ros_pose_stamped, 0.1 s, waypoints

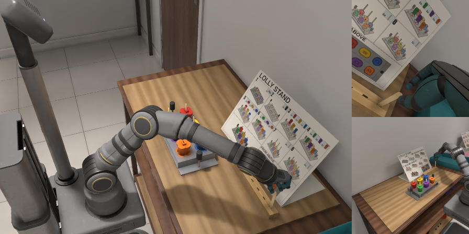R 568 -255 141, 6 -1 -100, 99 -14 6, 8, tips 13 25 105, 13 53 106, 5 36 62. Base. Camera 49 -765 1046, 25 70 -67, 94 -34 0
pose: {position: {x: 0.5681, y: -0.2553, z: 0.1409}, orientation: {x: 0.753, y: 0.657, z: 0.023, w: 0.023}}
gripper: {position: 0.0078}
thumb: {thumb_x: 0.0127, thumb_y: 0.0245, thumb_z: 0.1047}
index: {index_x: 0.0128, index_y: 0.0534, index_z: 0.1057}
middle: {middle_x: 0.0051, middle_y: 0.0364, middle_z: 0.0623}
base: {forward: 0.0000, left: 0.0000, turn_left: 0.000}

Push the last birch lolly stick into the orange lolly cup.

pose: {position: {x: 0.5703, y: -0.2546, z: 0.1179}, orientation: {x: 0.756, y: 0.654, z: 0.022, w: 0.024}}
gripper: {position: 0.0000}
thumb: {thumb_x: 0.0127, thumb_y: 0.0316, thumb_z: 0.1047}
index: {index_x: 0.0139, index_y: 0.0455, index_z: 0.1057}
middle: {middle_x: 0.0048, middle_y: 0.0366, middle_z: 0.0611}
base: {forward: -0.0001, left: -0.0007, turn_left: 0.000}
